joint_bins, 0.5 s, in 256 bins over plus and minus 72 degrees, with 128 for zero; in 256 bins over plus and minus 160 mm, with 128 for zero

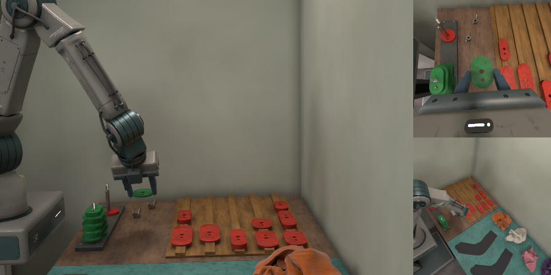R joints 29 19 14 131 45 46 38, 425 26 129, 6 58 -81, 100 -1 7, 51. Torso joints 497. Base. Camera 606 -1321 478, -1 99 -16, 100 0 -3

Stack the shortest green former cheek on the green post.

129 127 127 129 128 128 127 98 128 128 128 128
